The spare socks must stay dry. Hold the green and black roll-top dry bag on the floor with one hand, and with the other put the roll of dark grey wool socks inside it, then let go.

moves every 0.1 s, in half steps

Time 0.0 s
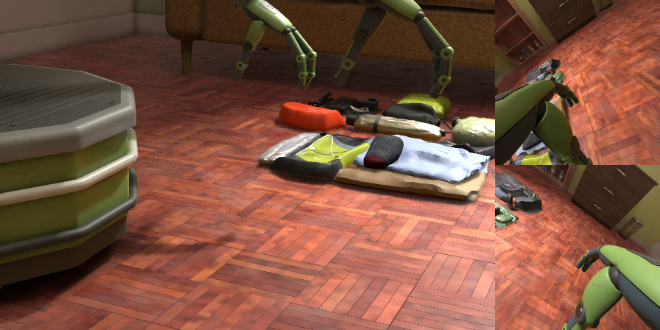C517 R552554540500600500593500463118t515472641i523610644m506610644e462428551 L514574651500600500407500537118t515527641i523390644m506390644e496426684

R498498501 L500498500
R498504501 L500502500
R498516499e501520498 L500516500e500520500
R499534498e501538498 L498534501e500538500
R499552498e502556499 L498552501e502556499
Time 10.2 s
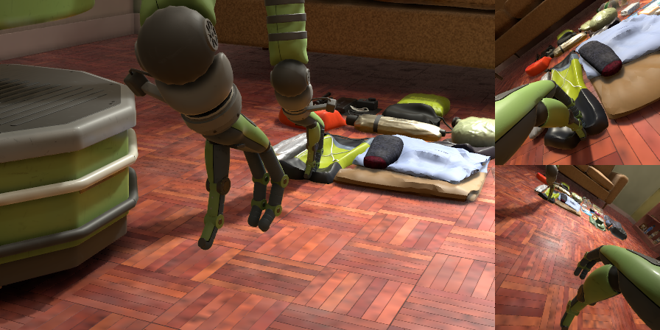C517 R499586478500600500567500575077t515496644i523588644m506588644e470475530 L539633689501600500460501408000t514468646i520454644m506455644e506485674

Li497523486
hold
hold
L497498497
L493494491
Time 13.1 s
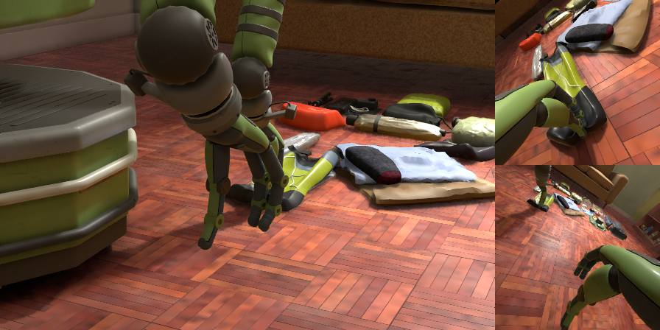C517 R499586478500600500567500575077t515496644i523588644m506588644e470475530 L513630640493598483461482410000t514466647i522454644m505455644e510483662

L479498437492500502500
L471498419490500503500
L466498408491500505500e507520465
L466498401491500505500
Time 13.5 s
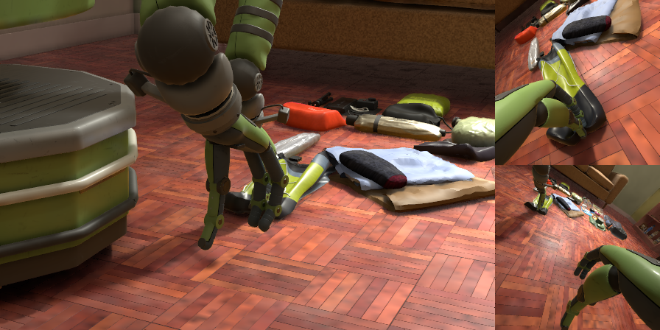C517 R499586478500600500567500575077t515496644i523588644m506588644e470475530 L508630625491597478461476411000t514466647i522454644m505455644e511485657

L466498399489500505500
L467498397489498505500
L469498396490498503500
L473498395492498502500e504524447
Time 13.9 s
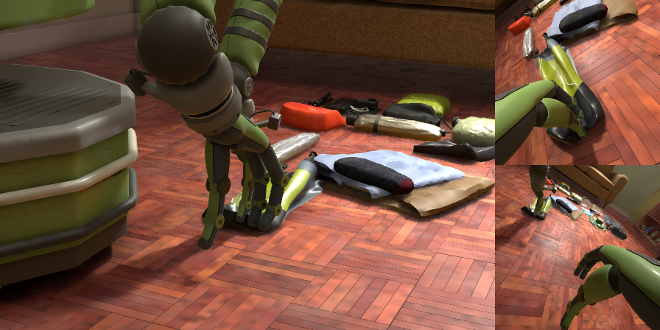C517 R499586478500600500567500575077t515496644i523588644m506588644e470475530 L502630607489595473462470412000t514466647i522454644m505455644e512489649

L477498394494496502500e502530446
L481498393494494502500
L485500392496494501500
L485498392496494501500
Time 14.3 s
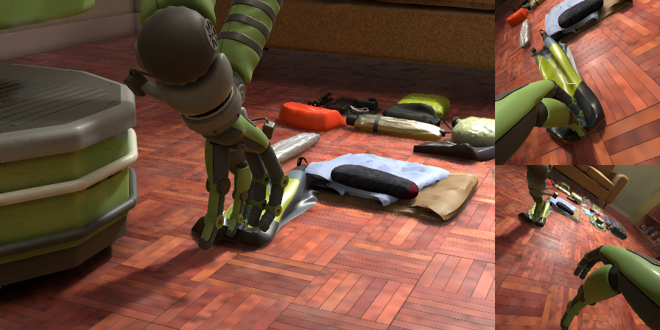C517 R498586478500600500567500575077t515496644i523588644m506588644e470475530 L498630589489595470465468412000t514466647i522454644m505455644e512493639

L487498392496494501500
L493498392496492501500e492526434
L502500394496490501500e489530439
L515498396496486501500
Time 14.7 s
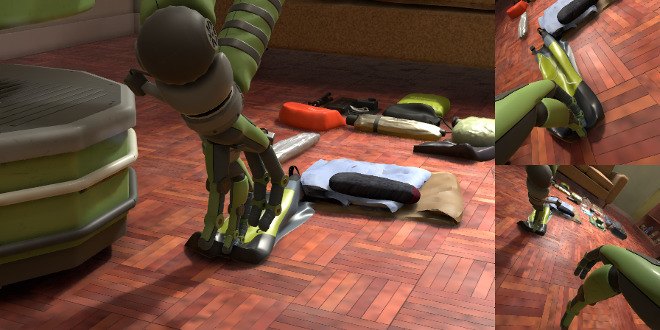C517 R499586478500600500567500575077t515496644i523588644m506588644e470475530 L497630570490594467470466411000t514466647i522454644m505455644e511497626

L526498399496482501500
L535498401494480502500
L542498403494478502500
L553498413494476500500
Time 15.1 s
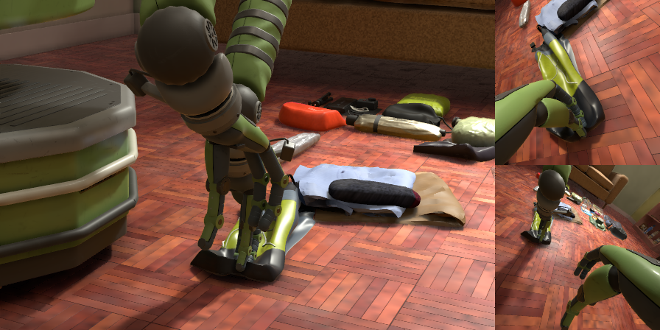C517 R499586478500600500567500575077t515496644i523588644m506588644e470475530 L503630552493593464482463409000t515466647i523454644m505455644e508502617

L561498421492474500500
L573500434492470500500
L582498442490468501500e485532477
L589498453489468499500e485534483
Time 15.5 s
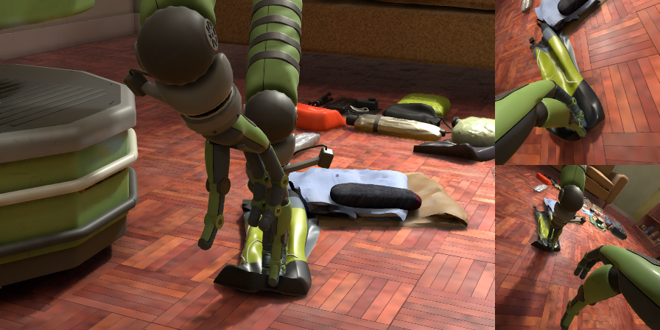C517 R499586478500600500567500575077t515496644i523588644m506588644e470475530 L516630540499591459499459409000t515466647i523454644m505455644e505506610

L593498462489466499500
L598500471489466497500
L600500480489466497500
L594500488491468496500
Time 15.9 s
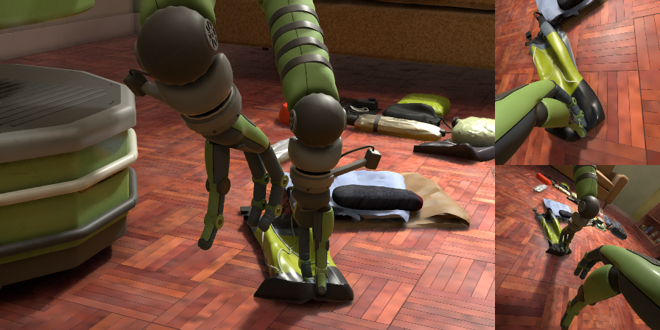C517 R498586478500600500567500575077t515496644i523588644m506588644e470475530 L534630535509589454517453413000t515466647i523454644m505455644e502511607

L583498494491472498500
L561498496493478498500
L543498497495484497500
L522498498
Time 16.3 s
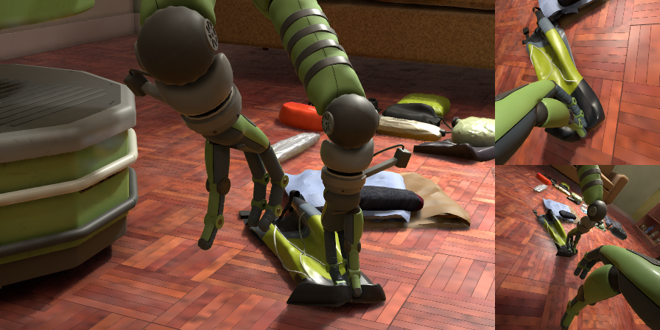C517 R499586478500600500567500575077t515496644i523588644m506588644e470475530 L545630534515587453527450418000t515466647i523454644m505455644e500515604

hold
hold
hold
L507498502499498498500
L516498506499496496500
